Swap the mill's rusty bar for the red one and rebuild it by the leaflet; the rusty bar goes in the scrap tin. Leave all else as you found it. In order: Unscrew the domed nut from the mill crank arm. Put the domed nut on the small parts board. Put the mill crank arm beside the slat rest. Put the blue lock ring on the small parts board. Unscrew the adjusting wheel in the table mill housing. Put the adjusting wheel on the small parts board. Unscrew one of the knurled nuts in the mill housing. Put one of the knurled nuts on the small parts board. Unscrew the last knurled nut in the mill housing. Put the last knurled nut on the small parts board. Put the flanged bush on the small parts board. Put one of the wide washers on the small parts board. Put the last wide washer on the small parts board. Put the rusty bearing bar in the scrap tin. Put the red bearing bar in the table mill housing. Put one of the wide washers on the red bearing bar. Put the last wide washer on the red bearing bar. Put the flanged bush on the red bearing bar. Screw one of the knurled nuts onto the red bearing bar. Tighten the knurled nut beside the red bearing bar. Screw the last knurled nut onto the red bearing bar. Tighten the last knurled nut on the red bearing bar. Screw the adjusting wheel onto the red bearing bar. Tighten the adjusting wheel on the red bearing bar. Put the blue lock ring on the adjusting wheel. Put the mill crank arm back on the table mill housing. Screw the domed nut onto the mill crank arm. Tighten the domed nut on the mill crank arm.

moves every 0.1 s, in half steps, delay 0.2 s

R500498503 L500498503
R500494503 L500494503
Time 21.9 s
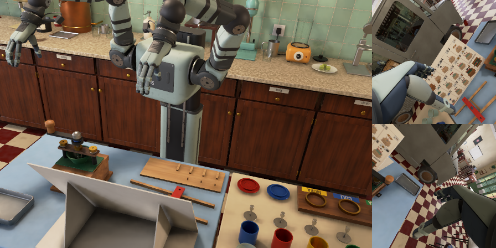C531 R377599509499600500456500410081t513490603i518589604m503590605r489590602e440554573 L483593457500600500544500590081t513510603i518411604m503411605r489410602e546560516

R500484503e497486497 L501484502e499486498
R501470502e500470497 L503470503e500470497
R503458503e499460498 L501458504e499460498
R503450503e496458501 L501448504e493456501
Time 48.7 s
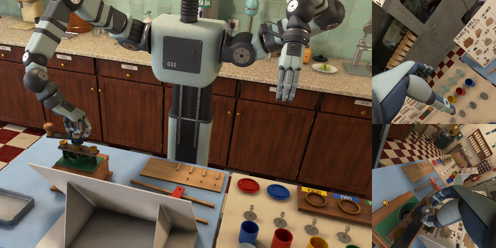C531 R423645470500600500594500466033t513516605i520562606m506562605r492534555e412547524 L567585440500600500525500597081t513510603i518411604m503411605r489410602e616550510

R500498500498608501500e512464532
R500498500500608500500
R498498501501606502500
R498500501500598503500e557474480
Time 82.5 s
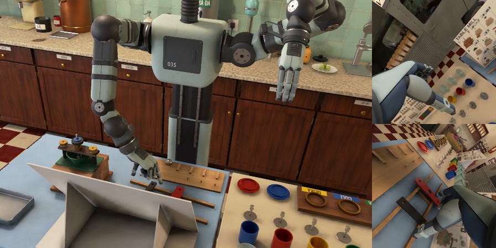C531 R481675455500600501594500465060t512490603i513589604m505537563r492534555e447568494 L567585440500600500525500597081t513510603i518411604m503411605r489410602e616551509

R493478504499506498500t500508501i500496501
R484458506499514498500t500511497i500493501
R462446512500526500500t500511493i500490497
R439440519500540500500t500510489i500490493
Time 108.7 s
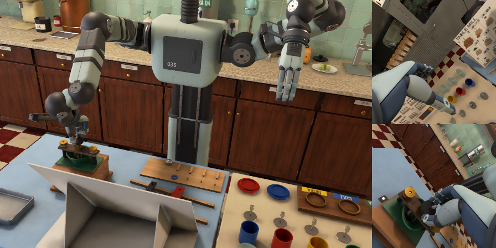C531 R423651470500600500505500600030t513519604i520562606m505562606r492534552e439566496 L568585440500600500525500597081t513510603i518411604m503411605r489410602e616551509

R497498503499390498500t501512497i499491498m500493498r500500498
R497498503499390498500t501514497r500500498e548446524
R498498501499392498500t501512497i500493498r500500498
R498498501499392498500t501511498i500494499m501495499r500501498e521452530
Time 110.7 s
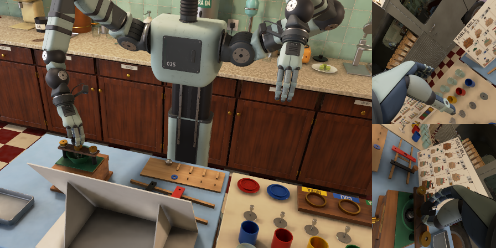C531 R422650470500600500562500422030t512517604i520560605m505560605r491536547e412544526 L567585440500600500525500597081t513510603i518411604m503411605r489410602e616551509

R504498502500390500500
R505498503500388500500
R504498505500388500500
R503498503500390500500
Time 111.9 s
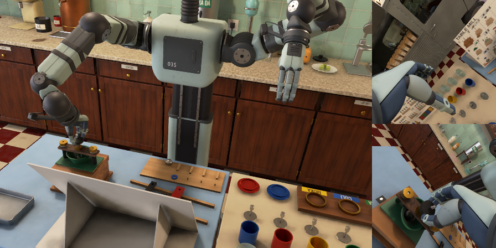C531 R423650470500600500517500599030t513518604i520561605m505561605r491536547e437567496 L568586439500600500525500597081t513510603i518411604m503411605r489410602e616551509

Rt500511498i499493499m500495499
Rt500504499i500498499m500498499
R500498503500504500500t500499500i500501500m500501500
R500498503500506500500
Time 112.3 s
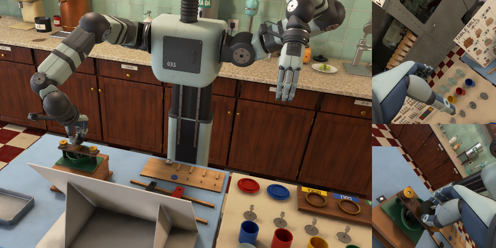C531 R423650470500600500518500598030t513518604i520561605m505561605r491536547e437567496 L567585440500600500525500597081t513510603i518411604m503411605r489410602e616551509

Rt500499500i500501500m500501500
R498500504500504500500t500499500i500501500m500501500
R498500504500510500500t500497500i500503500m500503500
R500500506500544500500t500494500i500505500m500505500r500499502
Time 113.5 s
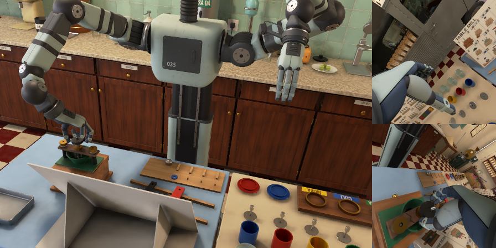C531 R423650470500600500600500509044t513511604i520567605m505568605r492534555e415558511 L567585440500600500525500597081t513510603i518411604m503411605r489410602e616551509

R500498503498608501500
R500500503500608503500
R500498503501608502500
R500498500500608500500
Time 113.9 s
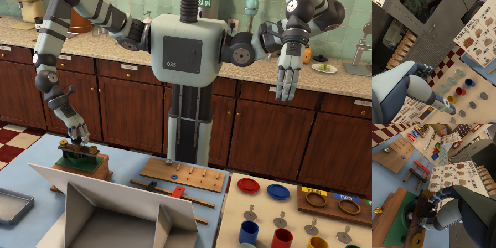C531 R423650470500600500574500433044t513511604i520567605m505568605r492534555e411548523 L567585440500600500525500597081t513510603i518411604m503411605r489410602e616551509

R500498500498608501500
R498498501500598503500e549476481
R500498500500586503500e543488476
R500498500498582501500
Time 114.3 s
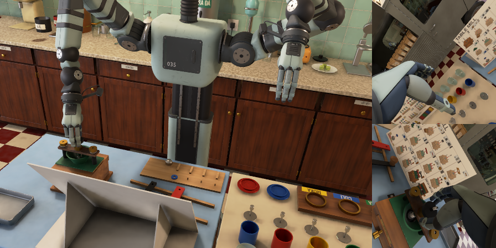C531 R423650470500600501502501400044t513511604i520567605m505568605r492534555e417540526 L567585440500600500525500597081t513510603i518411604m503411605r489410602e616551509

R498498501500582500500
R498500501501580502500
R499500498501586502500
R499498498501600502500
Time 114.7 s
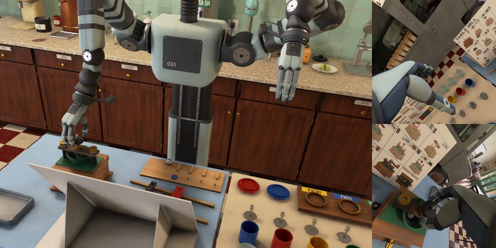C531 R423650470501600500444501417044t513511604i520567605m505568605r492534555e431537518 L567585440500600500525500597081t513510603i518411604m503411605r489410602e616551509

R497498500500608503500
R497500503500610503500e536540463
R497502503498610501500
R497500503500610500500
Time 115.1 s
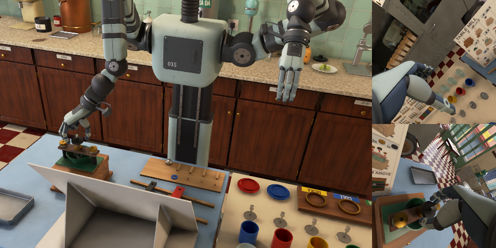C531 R423650470500600500403500477044t513511604i520567605m505568605r492534555e449541509 L568585440500600500525500597081t513510603i518411604m503411605r489410602e616551509

R498500501501610502500
R498500501501608502500
R500500503500608500500
R498500504500608500500
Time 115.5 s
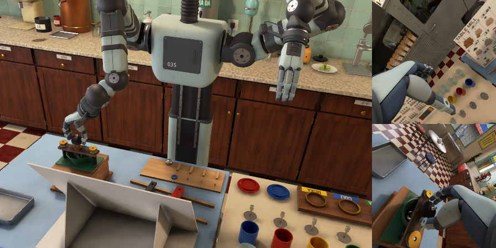C531 R423650470500600500418500557044t513511604i520567605m505568605r492534555e450551501 L567585440500600500525500597081t513510603i518411604m503411605r489410602e616551509

R498500504500608500500
R498500504498608501500
R500500506498608501500e451538495
R500502506500608500500e426522512
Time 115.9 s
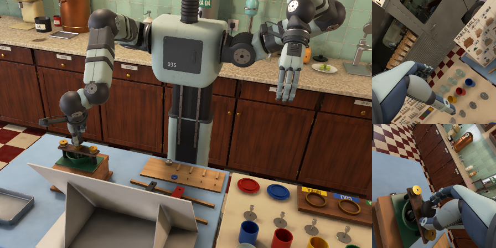C531 R423650470500600500487500599044t513511604i520567605m505568605r492534555e445564496 L567585439500600500525500597081t513510603i518411604m503411605r489410602e616551509

R500500506500582500500
R497500505500540500500
hold
R503498503
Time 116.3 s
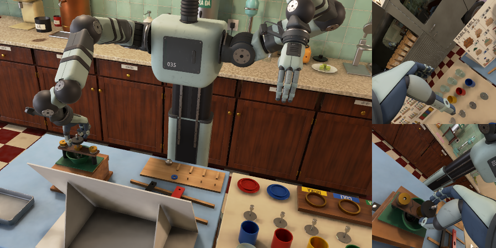C531 R422650470500600500553500585044t513511604i520567605m505568605r492534555e429570498 L567585440500600500525500597081t513510603i518411604m503411605r489410602e616551509

hold
Rt500504500i500496500m500496500
Rt500505500i500495500m500495500
Ri500495500m500495500
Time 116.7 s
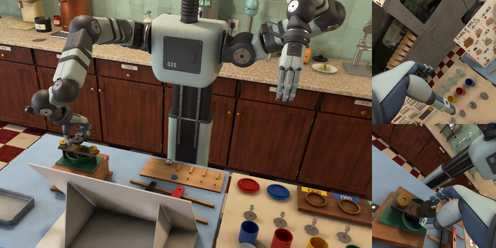C531 R423650470500600500554500584044t513511604i520567605m505568605r492534555e429570498 L568585439500600500525500597081t513510603i518411604m503411605r489410602e616551509

Rt500504500i500495500m500495500
Rt500504500i500495500m500495500
Ri500499500m500497500
R500500503t499500500i500499500m500499500
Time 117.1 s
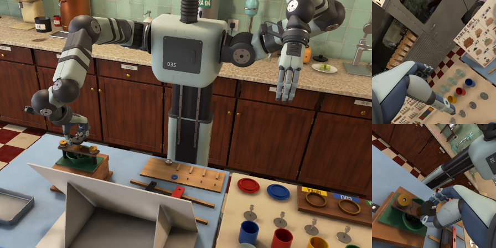C531 R423650470500600500553500585034t513516604i520562606m505562605r492534555e429570498 L567585440500600500525500597081t513510603i518411604m503411605r489410602e616551509

Rt500506499i500496499m500497499
Rt500512498i499492499m500494498r500500498
Rt501516496i499491498m500492497
R500500503499474498500t501514497r500500497
R500500503499430498500t500515497i499490498m500491498
R500498503500402500500r500500498
R500496503500392500500r500500498
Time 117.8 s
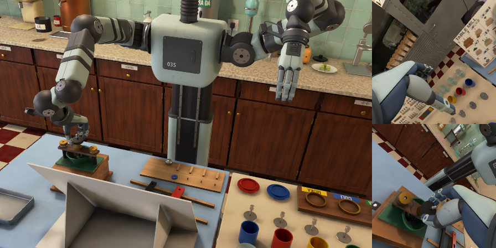C531 R423650470500600500531500595030t514518604i520561605m505561605r492534552e435568497 L567585440500600500525500597081t513510603i518411604m503411605r489410602e616551509

R500498503502390499500t500515496m500491497r500500498
R498498501502390499500
R498498501499390498500r500500498e554444522
R500498503499390498500
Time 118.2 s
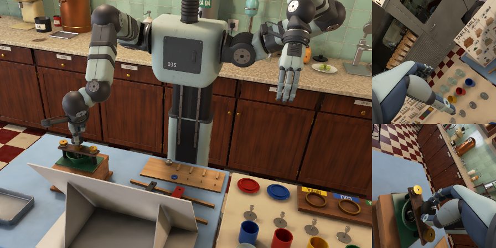C531 R423650470500600501461500592030t514518604i520560606m505561606r492534550e447561496 L568585439500600500525500597081t513510603i518411604m503411605r489410602e616551509

R500498503499392498500
R500498503499392498500r500501498e514454531
R500498503499390498500e490458530
R500498503499390498500
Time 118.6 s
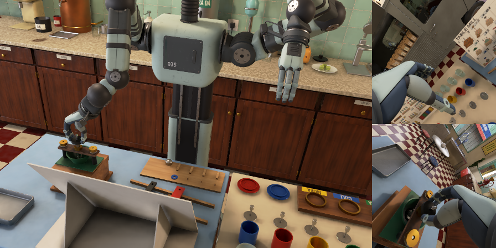C531 R423650470500600500405500533030t513518604i520560606m505560605r492534549e457549502 L568585440500600500525500597081t513510603i518411604m503411605r489410602e616551509

R500498503499390498500
R500498503499392498500r500501500
R501498504499398498500
R503500503499408498500
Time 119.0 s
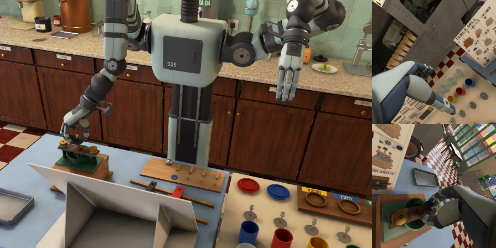C531 R423650470500600500413500451029t513518604i520560606m505560605r492535547e453540509 L567585440500600500525500597081t513510603i518411604m503411605r489410602e616551509

R503500503499416498500
R503498503500420497500
R501500502500420497500
R501500502500416497500
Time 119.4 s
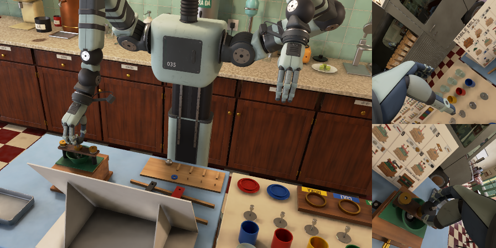C531 R423650470499600500463500407029t512518604i520560606m505561605r492536547e434536518 L567585440500600500525500597081t513510603i518411604m503411605r489410602e616551509

R501500502499404498500
R503500500499394498500t503516497i499492498
R503498500499388498500
R503498500500388500500
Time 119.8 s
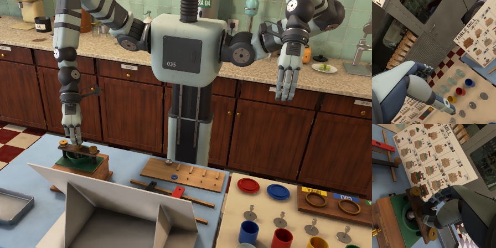C531 R422650470500600500539500408029t512517604i520559605m505560605r492536547e412543528 L567585440500600500525500597081t513510603i518411604m503411605r489410602e616551509

R503500500500388500500t502518496i499494498m500494498
R504498502499390498500
R503498503499390498500
R501498502500388500500
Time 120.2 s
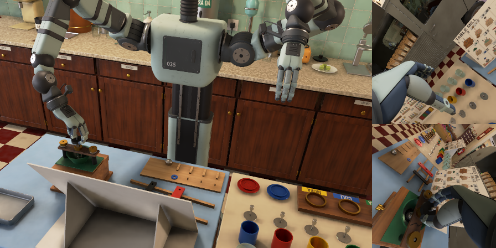C531 R422650470500600500591500458030t514516605i520558605m505559605r492536547e411549523 L567585440500600500525500597081t513510603i518411604m503411605r489410602e616551509

R503498500500390500500
R504498502500390500500
R504498502500390500500t499516496i499492499
R503498500500390500500
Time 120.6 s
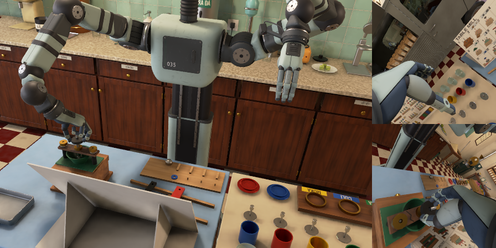C531 R422650470500600500592500539030t515517605i520559605m505559605r492536547e415559511 L567585440500600500525500597081t513510603i518411604m503411605r489410602e616551509

R501498502500390500500
R503498503500400500500
R504498502500440500500
hold
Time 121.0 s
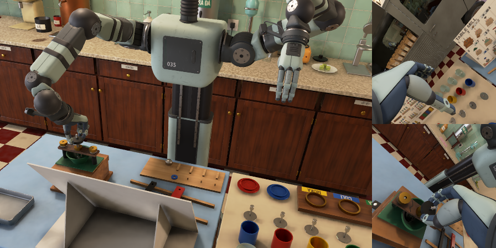C531 R422650470500600500534500594030t514518604i520560606m505560605r492536547e430565499 L567585440500600500525500597081t513510603i518411604m503411605r489410602e616551509

hold
Rt498511498i499494499m500495499
R503498503500506500500t500503500i500498500m500498500
R503498503500506500500t500499500i500501500m500501500
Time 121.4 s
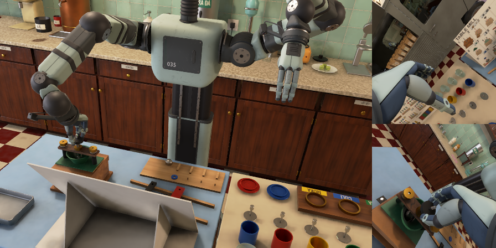C531 R422650470500600500517500599030t515518604i520560606m505560605r492536547e438567496 L567585440500600500525500597081t513510603i518411604m503411605r489410602e616551509

R501498502500506500500
R500498503498506501500t500499500i500501500
R500500503498512501500i500501500m500501500
R501500504500548500500t500497500i500503500m500503500
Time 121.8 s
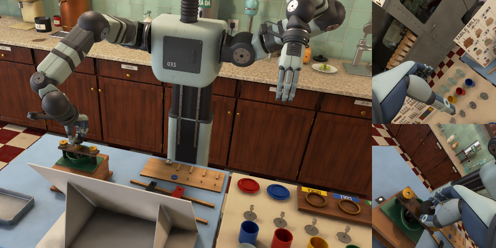C531 R423650470500600500521500598033t515516605i521562606m505562606r492536547e436566497 L567585440500600500525500597081t513510603i518411604m503411605r489410602e616551509

R501500504500588500500t499494500i499507499m500507500r500499503
R498500504500606500500t498495500i499507499m500505500r500499504
R498500504500608500500t498497500i499503500r500499505
R500498503500608500500r500499505
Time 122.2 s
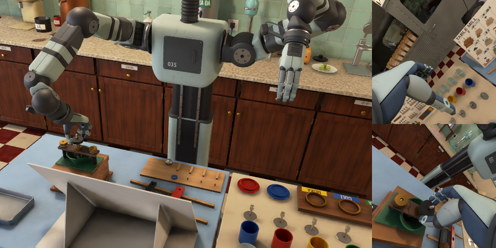C531 R423650470500600500562500578041t515512605i520567606m505566606r492535549e427565501 L568586439500600500525500597081t513510603i518411604m503411605r489410602e616551509

R503498503500610500500i500498500r500499504
R503498503500610500500
R501498502498608501500
R498500501498608501500r500500501
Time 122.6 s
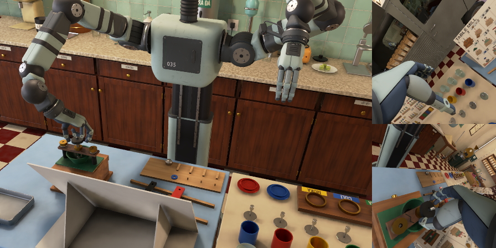C531 R423650470500600501600500496044t513511605i520568605m505567606r492534555e413555515 L567585440500600500525500597081t513510603i518411604m503411605r489410602e616551509

R500500503500608500500
R500498503500608500500
R498498501500608503500
R498498501500608503500
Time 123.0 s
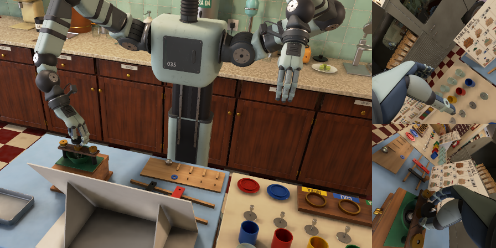C531 R423650470501600501573500431044t513511605i520567605m505567606r492534555e411547523 L567585440500600500525500597081t513510603i518411604m503411605r489410602e616551509

R500498500500608503500e546470492
R500498500498598501500e546478483
R500498500498588501500e549488473
R498498501500584500500
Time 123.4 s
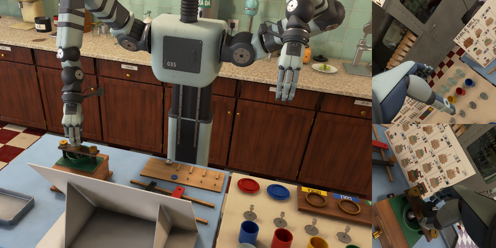C531 R423650470500600500492500400044t513511605i520567605m505567606r492534555e420539525 L567585440500600500525500597081t513510603i518411604m503411605r489410602e616551509

R498498501500582500500
R500498500501582502500
R500500500501590502500
R497500500500602503500
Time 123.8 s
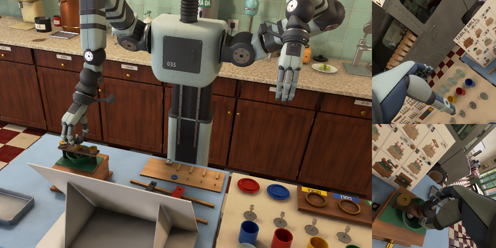C531 R423650470500600500435501424044t513511605i520567605m505567606r492534555e438537515 L567585440500600500525500597081t513510603i518411604m503411605r489410602e616551509

R497500500500608503500
R498500501500610500500
R497500503500610500500
R497500503501610502500
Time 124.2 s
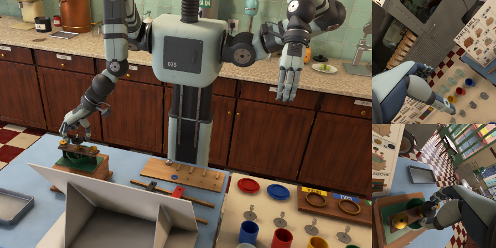C531 R423650470500600500400500492044t513511605i520567605m505567606r492534555e452543507 L568585440500600500525500597081t513510603i518411604m503411605r489410602e616551509

R498500501501608502500
R498500501500608503500
R498500504500608503500
R498500504500608500500
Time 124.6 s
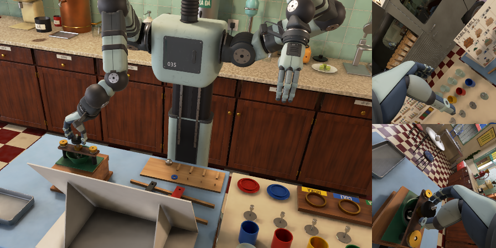C531 R423650470500600500420500561044t513511605i520567605m505567606r492534555e451551501 L567585439500600500525500597081t513510603i518411604m503411605r489410602e616551509

R498500504499608498500
R498500504500608500500
R498500504500608500500e442546498
R500502506498606501500e415524516
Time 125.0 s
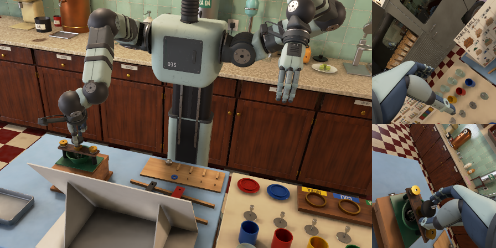C531 R423650470500600500501500600044t513511605i520567605m505567606r492534555e442567495 L567585440500600500525500597081t513510603i518411604m503411605r489410602e616551509

R500500506500576500500
Re471504509
R501498504500506500500
R503498503
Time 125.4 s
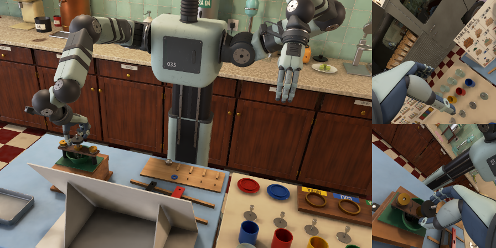C531 R423650470500600500553500585044t513511605i520567605m505567606r492534555e430570498 L567585440500600500525500597081t513510603i518411604m503411605r489410602e616551509

hold
hold
hold
hold
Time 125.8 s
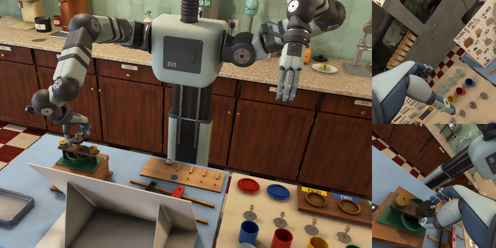C531 R423650470500600500554500584044t513511605i520567605m505567606r492534555e429569498 L568585439500600500525500597081t513510603i518411604m503411605r489410602e616551509

R500502506
hold
R500500506
hold
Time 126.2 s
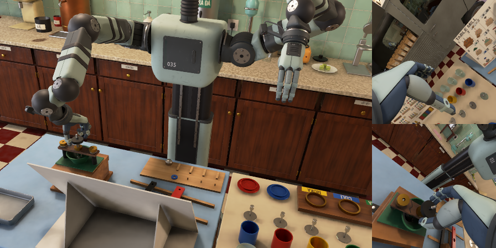C531 R423650470500600500553500585044t513511605i520567605m505567606r492534555e429569498 L567585440500600500525500597081t513510603i518411604m503411605r489410602e616551509

hold
Rt499502500i500498500m500497500
Rt499505500i500495500m500495500
Rm500495500
Rt500505500i500495500m500494500
Rt500505500i500495500m500494500
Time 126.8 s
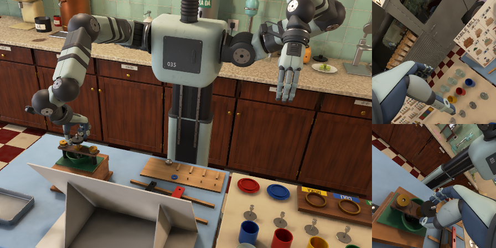C531 R423650470500600500553500585039t512513605i520565605m505564606r492534555e429569499 L567585440500600500525500597081t513510603i518411604m503411605r489410602e616551509

Rt500505500i500495500m500499500
Rt500501500i500499500m500498499
Rt501507498i500497499m500496498r500500499
Rt501513497i499494498m500492497r500500497
Rt501516496i499492498m500491497
R500500503500486500500
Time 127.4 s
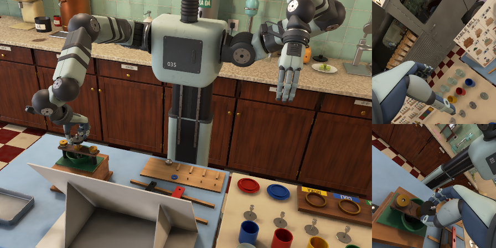C531 R423650470500600500553500585032t513517605i520561605m505561605r492534555e429569499 L567585440500600500525500597081t513510603i518411604m503411605r489410602e616551509

R498498504499444498500i499492499m500491498r500500498
R500498503499406498500r500500498
R500498503500394500500r500500498
R500496503500392500500
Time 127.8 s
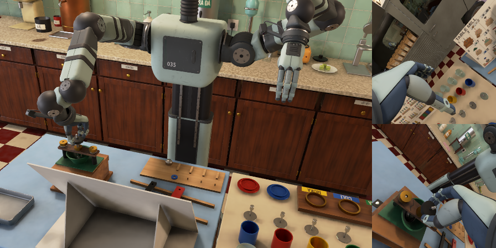C531 R423650470500600500528500596030t513518604i520561605m505561605r492534552e433567497 L567585440500600500525500597081t513510603i518411604m503411605r489410602e616551509

R497498503500390500500r500500498
R497498503500390497500
R500498503500390497500
R500498503499390498500r500501498
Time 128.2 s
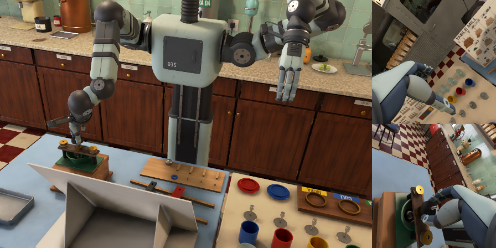C531 R423650470500600500439500579030t513518604i520561605m506560606r492534550e451556499 L568585440500600500525500597081t513510603i518411604m503411605r489410602e616551509

R500498503499392498500
R500498503499392498500e502456530
R501498502499390498500
R503498503499390498500r500501499
